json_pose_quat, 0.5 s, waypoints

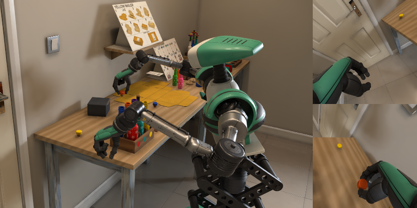R 552 -323 185, 0 0 -100, 100 3 0, 22, tips 15 26 124, 24 64 126, 7 63 125, -10 42 56, -22 41 51. L 552 379 192, 0 1 -100, -93 36 0, 13, tips 15 -33 124, 24 -61 125, 6 -61 125, -10 -40 66, -21 -40 59. Base. Camera 432 1471 822, -4 -93 -36, -100 2 5
{"right": {"position": [0.552, -0.323, 0.185], "rotation": [0.001, 0.695, 0.719, -0.001], "gripper": 0.022, "thumb": [0.015, 0.026, 0.124], "index": [0.024, 0.064, 0.126], "middle": [0.007, 0.063, 0.125], "ring": [-0.010, 0.042, 0.056], "little": [-0.022, 0.041, 0.051]}, "left": {"position": [0.552, 0.379, 0.192], "rotation": [0.003, -0.564, 0.826, 0.001], "gripper": 0.013, "thumb": [0.015, -0.033, 0.124], "index": [0.024, -0.061, 0.125], "middle": [0.006, -0.061, 0.125], "ring": [-0.010, -0.040, 0.066], "little": [-0.021, -0.040, 0.059]}, "base": [0.000, 0.000, 0.000]}

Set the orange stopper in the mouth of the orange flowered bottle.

{"right": {"position": [0.523, -0.179, 0.223], "rotation": [-0.001, 0.620, 0.785, -0.002], "gripper": 0.008, "thumb": [0.017, 0.041, 0.121], "index": [0.023, 0.055, 0.123], "middle": [0.006, 0.058, 0.123], "little": [-0.021, 0.041, 0.052]}}
